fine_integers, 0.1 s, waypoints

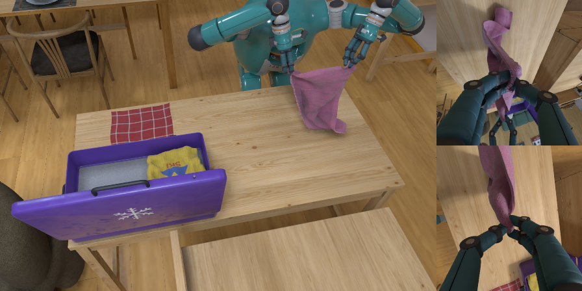R 479 -151 308, 26 21 -94, 96 -18 23, 0, tips 0 -8 146, 12 5 148, -12 3 146. L 495 86 312, 27 -42 -87, 95 -3 31, 0, tips 0 7 145, 12 -4 146, -12 -3 147. Base. Camera 1362 -614 1097, -60 14 -79, 22 98 1
47862,-15087,30818,23497,19994,5347,0,0,-838,14568,1151,521,14768,-1152,319,14629,49516,8581,31155,19493,17608,-1099,0,0,697,14528,1152,-386,14610,-1151,-338,14706,0,0,0

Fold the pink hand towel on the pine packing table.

47986,-16399,32034,22775,20556,5548,0,0,2406,12384,1151,-2315,13093,-1152,-2032,13162,49282,7914,32001,19644,17409,-1148,13,0,-2420,12422,1151,1980,13210,-1152,2231,13172,-23,-12,0
